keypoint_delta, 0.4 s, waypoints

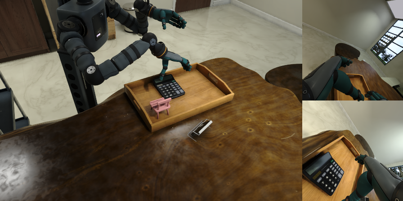R 113 603 811, 17 97 -20, 85 -4 52, 96, tips 15 -22 116, 21 119 115, 4 120 116, -13 120 113, -28 117 93. L 123 459 1030, 43 33 -84, -89 0 -46, 96, tips 15 12 123, 21 -106 124, 4 -106 125, -13 -107 122, -28 -104 102. Camera 736, 1 69 72, 100 -1 0

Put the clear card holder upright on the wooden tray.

R523510395571458426549460456t500496499i500500501m500499501r500500500l500500500 L500500500500500499500500499
